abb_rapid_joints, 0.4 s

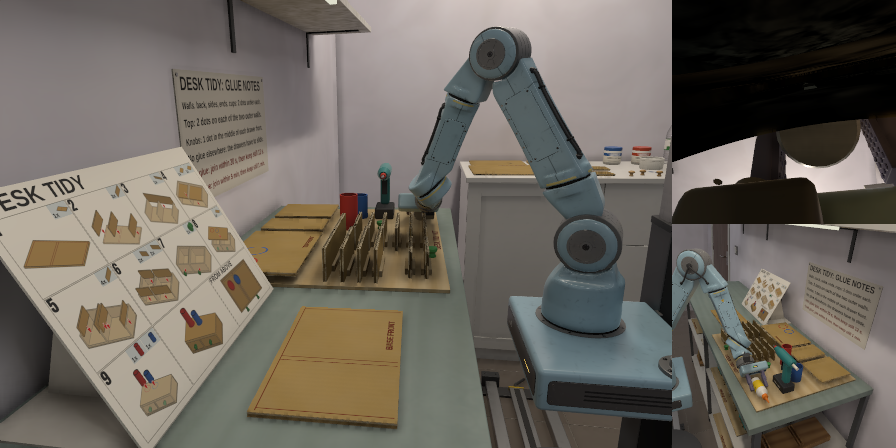R joints 21 23 -9 135 -118 53 -38, 373 -327 887, 2 -84 -54, 100 2 1, 44. Torso joints 404. Base. Camera 381 976 1205, 18 -95 -26, -98 -18 -3
MoveAbsJ [20.5,23.0,-9.0,135.0,-117.9,53.3,-38.4], vmax, fine, tool0;
g_MoveTo 44.2;
Set_torso [404.3];
Set_base [0.0,0.0,0.0];

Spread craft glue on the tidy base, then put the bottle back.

g_MoveTo 33.2;
Set_base [0.0,0.2,0.0];
